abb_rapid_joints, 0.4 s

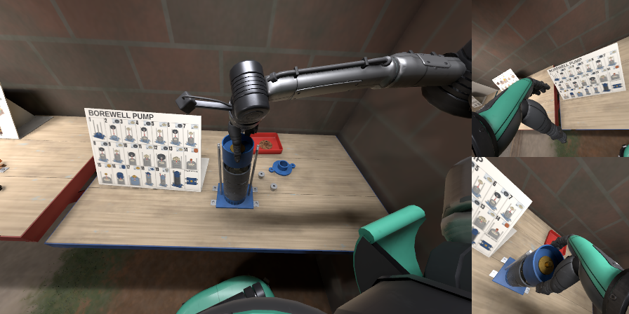R joints 121 53 -107 133 66 -90 99, 431 -156 1016, -1 -4 -100, 94 -35 0, 82, tips 15 -2 124, 23 96 126, 6 96 125, -10 43 55, -22 42 51. L joints 91 62 -39 120 79 -109 47, 426 247 1210, 0 0 -100, -100 0 0, 96, tips 15 12 123, 21 -106 124, 4 -106 125, -13 -107 122, -28 -104 102. Torso joints 255. Base. Head -20 40. Camera 128 -29 1309, 64 -26 -72, -34 -94 4
T_ROB_R: MoveAbsJ [120.8,52.9,-106.9,132.6,66.1,-90.0,99.0], vmax, fine, tool0;
T_ROB_R: g_MoveTo 82.3;
T_ROB_R: Set_thumb [15.3,-1.6,124.5];
T_ROB_R: Set_index [23.3,95.7,125.8];
T_ROB_R: Set_middle [5.9,95.6,125.2];
T_ROB_R: Set_ring [-10.4,43.2,55.5];
T_ROB_R: Set_little [-22.0,42.0,50.8];
T_ROB_L: MoveAbsJ [91.1,62.2,-39.0,119.8,79.1,-109.2,47.2], vmax, fine, tool0;
T_ROB_L: g_MoveTo 96.0;
T_ROB_L: Set_thumb [15.1,12.0,123.1];
T_ROB_L: Set_index [21.1,-105.7,124.2];
T_ROB_L: Set_middle [4.0,-106.2,125.3];
T_ROB_L: Set_ring [-12.5,-106.9,121.5];
T_ROB_L: Set_little [-28.1,-104.4,102.2];
Set_torso [255.3];
Set_base [0.0,0.0,0.0];
Set_head [-20.0,40.1];

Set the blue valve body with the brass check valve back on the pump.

T_ROB_R: MoveAbsJ [117.6,52.7,-108.9,133.2,61.7,-88.7,101.2], vmax, fine, tool0;
T_ROB_R: g_MoveTo 67.7;
T_ROB_R: Set_thumb [16.3,29.4,123.6];
T_ROB_R: Set_index [21.8,78.8,127.2];
T_ROB_R: Set_middle [5.5,80.5,124.0];
T_ROB_R: Set_ring [-10.6,43.5,55.3];
T_ROB_R: Set_little [-21.6,41.9,50.8];
T_ROB_L: MoveAbsJ [91.1,62.2,-38.9,119.9,79.2,-109.2,47.3], vmax, fine, tool0;
